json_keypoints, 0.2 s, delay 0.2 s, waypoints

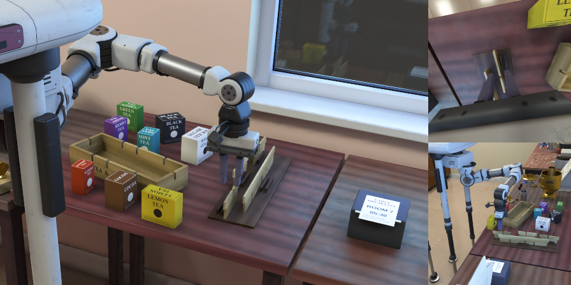R 610 -255 93, -1 -1 -100, -22 98 -1, 23. Base. Camera -507 -817 750, 80 44 -41, 50 -86 5
{"arm": {"points": [611.4, -253.6, 213.4, 615.1, -276.1, 93.6, 605.7, -234.0, 93.2]}, "base": [0.0, 0.0, 0.000]}

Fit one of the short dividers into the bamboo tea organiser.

{"arm": {"points": [613.2, -254.0, 185.1, 615.3, -269.6, 65.2, 609.0, -241.3, 64.9]}, "base": [-0.4, -0.1, 0.000]}
